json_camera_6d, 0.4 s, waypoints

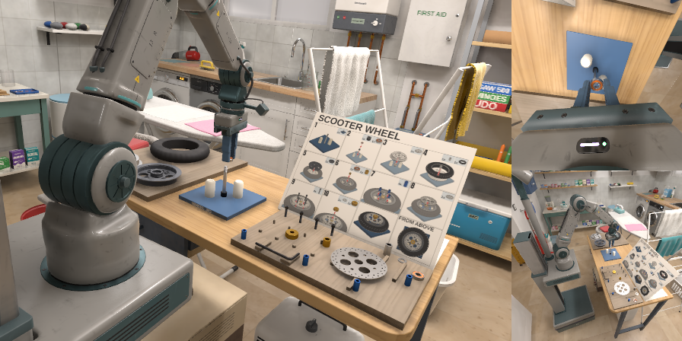R -74 -40 1058, -10 93 35, -37 29 -88, 24. Base. Camera 482, 10 -93 -35
{"arm": {"position": [-0.074, -0.040, 1.058], "rotation": [0.922, 0.216, -0.320, -0.373, 0.288, -0.882], "gripper": 0.024}, "base": [0.000, 0.000, 0.000]}

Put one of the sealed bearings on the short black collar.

{"arm": {"position": [-0.080, -0.043, 1.064], "rotation": [0.926, 0.220, -0.308, -0.363, 0.287, -0.886], "gripper": 0.000}, "base": [0.000, 0.000, 0.000]}
